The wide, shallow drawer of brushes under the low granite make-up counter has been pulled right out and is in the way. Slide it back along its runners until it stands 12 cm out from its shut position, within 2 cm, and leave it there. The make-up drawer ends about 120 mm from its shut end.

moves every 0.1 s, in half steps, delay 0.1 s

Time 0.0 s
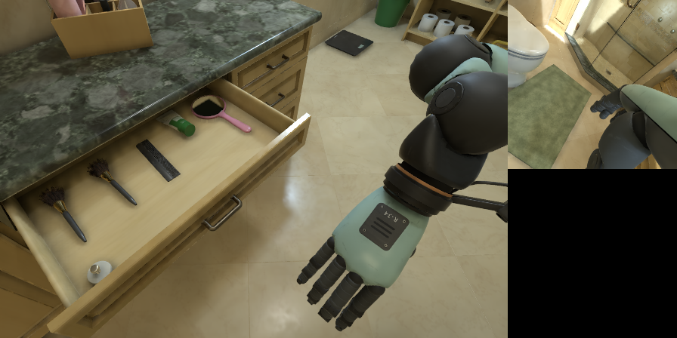C553 R538601275500600500431500427096t515488623i526605624m505606625r484606622l460602603e617566317

hold
R500506500
R500518500e500518500
R502530500e496534500
R500530500e496534500
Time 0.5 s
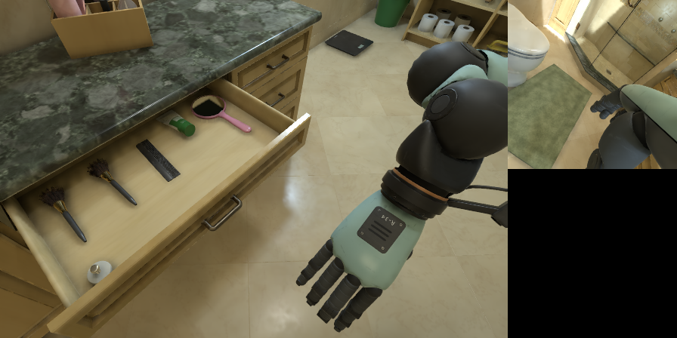C553 R538604275500600500431500427096t515488623i526605624m505606625r484606622l460602603e618568317

R500520500e498520500
hold
R500500500
hold
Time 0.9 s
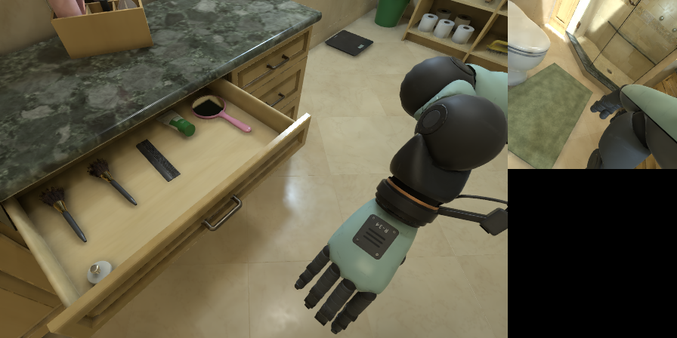C553 R538608275500600500431500427096t515488623i526605624m505606625r484606622l460602603e617573317

hold
R498512514500512502500
R497524528498524506500
R501532536498528508500
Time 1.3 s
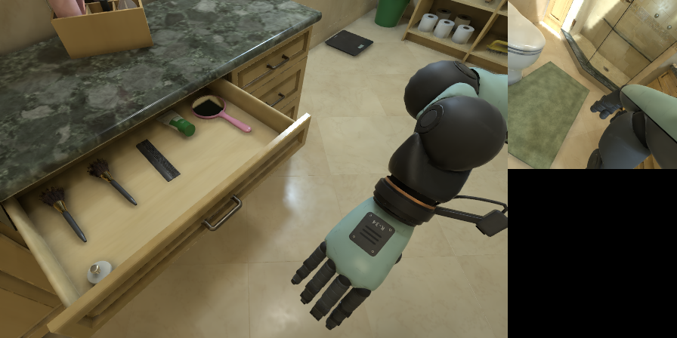C553 R537609277499600500427499432096t515488623i526605624m505606625r484606622l460602603e620573317

R497530538500530508500
R493530540500532508500
R493532544500534510500
R493534544500534510500
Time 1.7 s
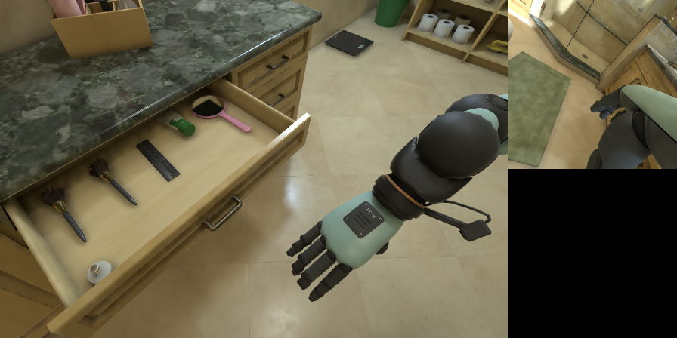C553 R536616284494600499414494450096t515488623i526605624m505606625r484606622l460602603e637573317

R491534544502534510500
R487534544502534510500
R487536542500534510500
R483534542500534510500
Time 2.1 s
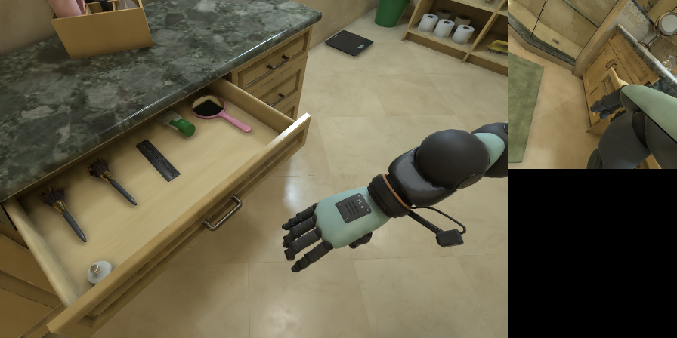C553 R534623294488599501404488473096t515488623i526605624m505606625r484606622l460602603e646571320

R481534542502534510500
R479532540502536510500
R477532539500536508500
R473530539500534508500
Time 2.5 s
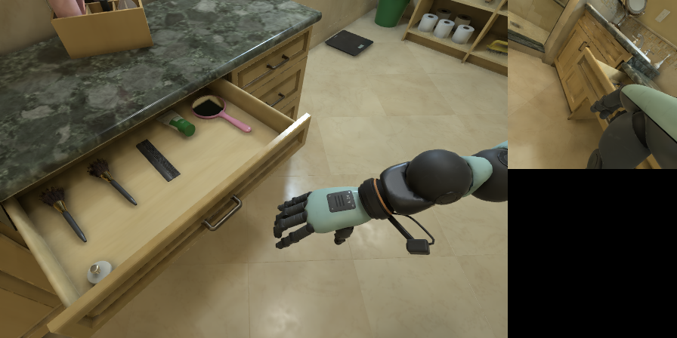C553 R530631303482598504402482499096t515488623i526605624m505606625r484606622l460602603e645571322

R469530537500534510500
R467528537500534510500
R465526537500532508500
R461524537500532508500
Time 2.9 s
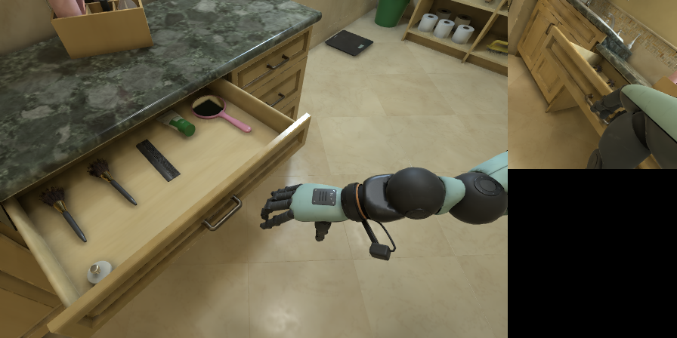C553 R523637311477597509406476524096t515488623i526605624m505606625r484606622l460602603e638573321

R457522535500534508500
R461518527500528506500
R470510517500520504500
R484506512500512502500
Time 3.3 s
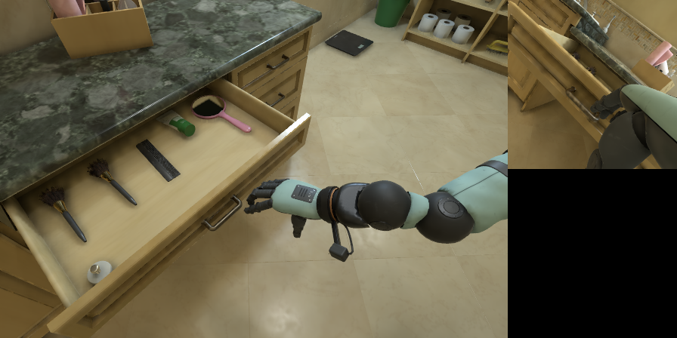C553 R514641318475596513415471544096t515488623i526605624m505606625r484606622l460602603e626573316

hold
hold
hold
R488498510
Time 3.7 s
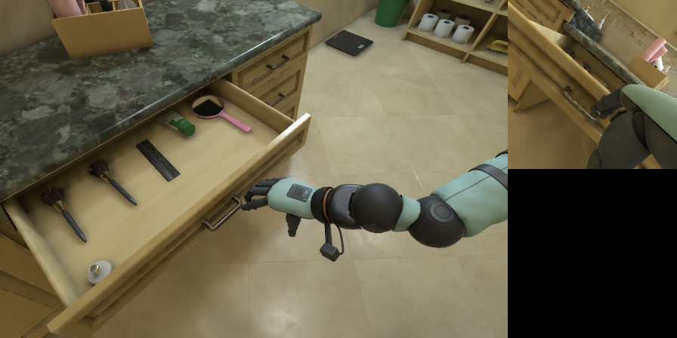C553 R513642319475596514417471547096t515488623i526605624m505606625r484606622l460602603e622573315

R477496521
R471496527
R473496525
R471496527
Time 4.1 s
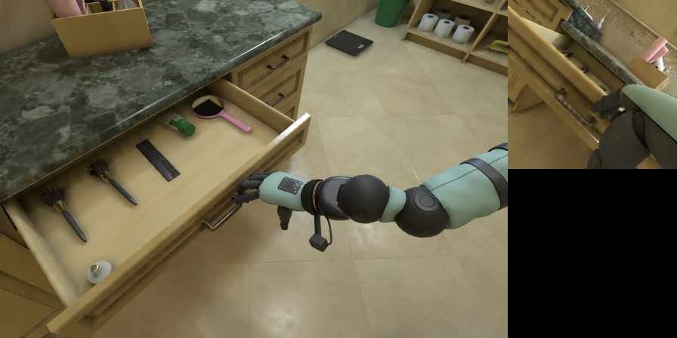C553 R508641324475596514417471547096t515488623i526605624m505606625r484606622l460602603e620573315

R467498531
R459500541
R445498553
R439498559r500504499
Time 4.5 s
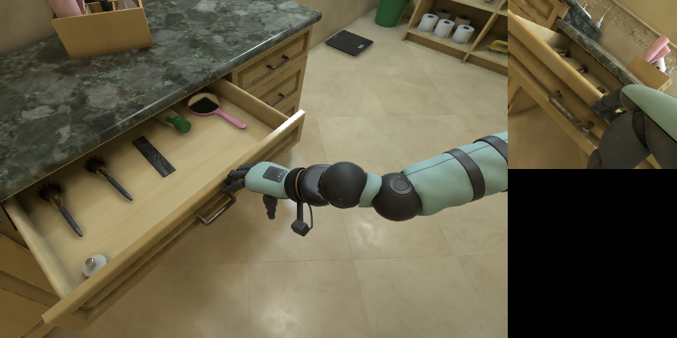C553 R500641331475596514416471547096t515488623i526605624m505605625r484603622l460602603e614572315

R439498561r500505499
R441498559m500502500
R441498559r499506498
R441498559
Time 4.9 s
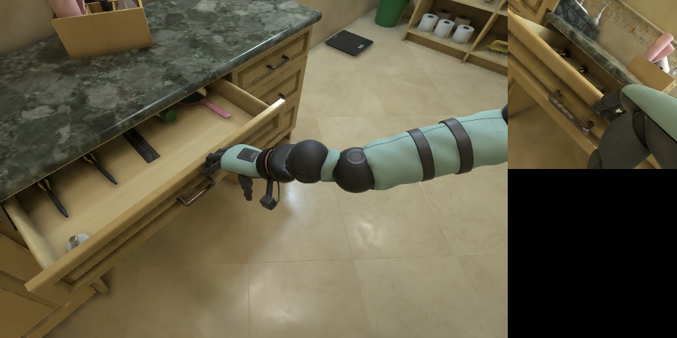C553 R487641343475596514416471546096t515488623i526605624m505606626r484604623l460602603e601570317

R441498559r499506498
R445496553r499506498
R451496547r499507498
R461498537m500499500
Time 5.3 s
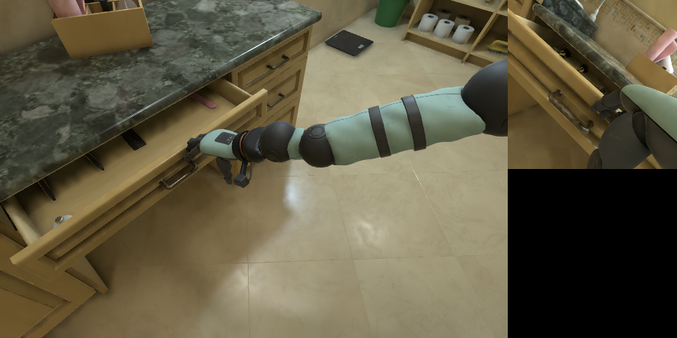C553 R476641354475596514416471547096t515488623i526605624m505607626r484605622l460602603e586564322

R469498531
R479498522r499506498
R486498514
hold
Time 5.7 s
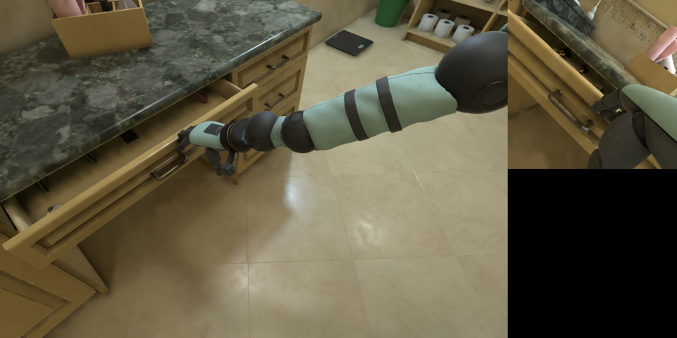C553 R470641360475596514416471547096t515488623i526605624m505606626r484607622l460602603e576557326

R496498502
hold
hold
R510498488r500504499
R525496475
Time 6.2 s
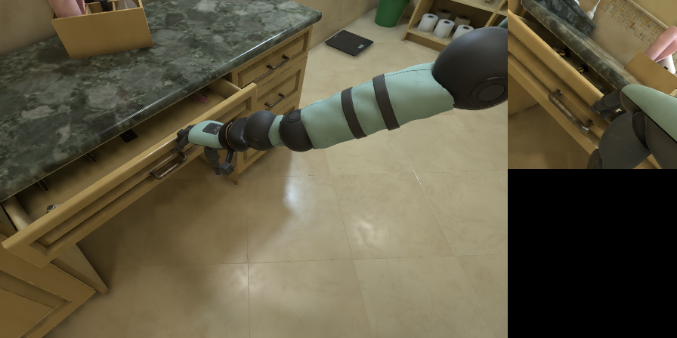C553 R469641360475596514417471547096t515488623i526605624m505606626r484608621l460602603e574556326

R545492459r500499500
R553480451r500496501
R555468447
R553460449r500497501
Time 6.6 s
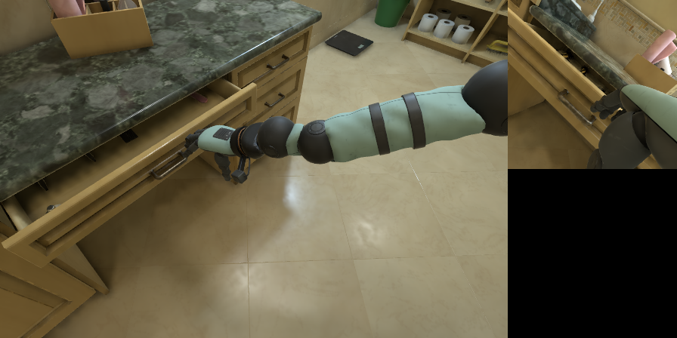C553 R477638353475596514417471547096t515488623i526605624m505606626r484609621l460602603e589565321

R543456459
R535458469
R521466478
R512478486
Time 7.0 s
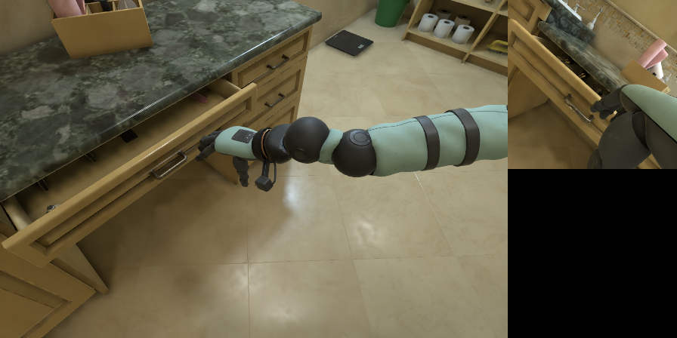C553 R487629343474596514417471547096t515488623i526605624m505606626r484606622l460602603e604570317

R504490496
hold
R500500500
hold
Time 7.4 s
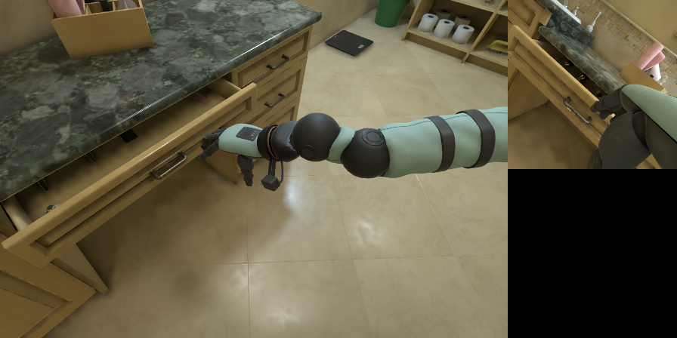C553 R489626342475596514417471547096t515488623i526605624m505606626r484606622l460602603e606571317

hold
hold
hold
hold
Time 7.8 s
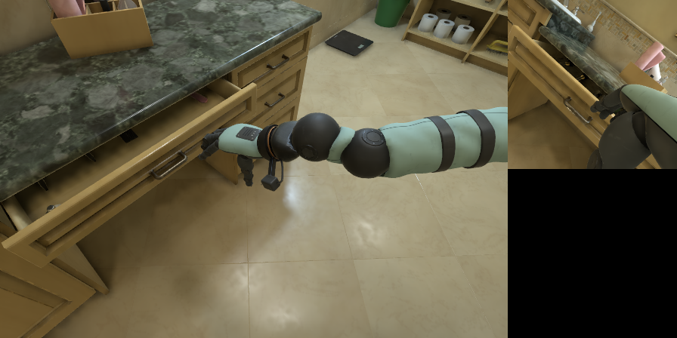C553 R489626342475596514417471547096t515488623i526605624m505606626r484606622l460602603e606571317

hold
hold
hold
hold
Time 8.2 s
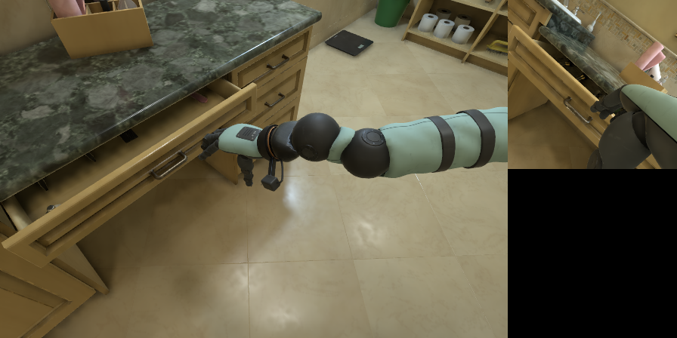C553 R489626342475596514417471547096t515488623i526605624m505606626r484606622l460602603e606571317

done
